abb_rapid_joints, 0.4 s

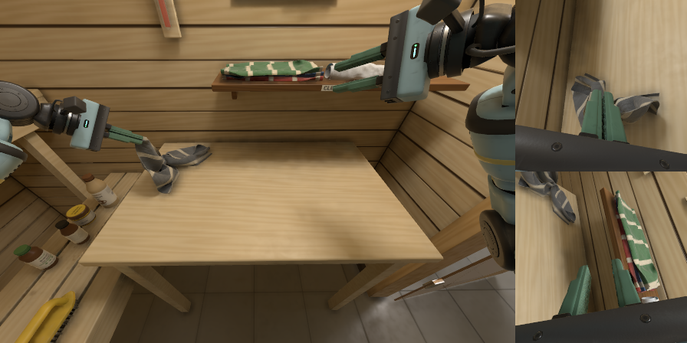R joints 98 35 -22 113 -110 83 -56, 574 -159 1177, 66 63 -40, 52 -1 85, 28. L joints 93 55 -36 82 98 -76 86, 640 342 1003, 46 -62 -64, -74 13 -66, 2. Torso joints 353. Base. Head 0 42. Camera 216 0 1261, 74 0 -67, 0 -100 0
T_ROB_R: MoveAbsJ [98.3,35.0,-22.0,112.7,-110.0,82.6,-56.0], vmax, fine, tool0;
T_ROB_R: g_MoveTo 27.6;
T_ROB_L: MoveAbsJ [92.9,54.8,-36.2,81.9,98.1,-75.6,85.8], vmax, fine, tool0;
T_ROB_L: g_MoveTo 2.0;
Set_torso [353.3];
Set_base [0.0,0.0,0.0];
Set_head [-0.1,42.0];

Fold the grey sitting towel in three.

T_ROB_L: MoveAbsJ [95.3,54.3,-34.0,85.2,98.6,-77.2,74.0], vmax, fine, tool0;
T_ROB_L: g_MoveTo 5.2;
Set_head [-0.2,41.9];
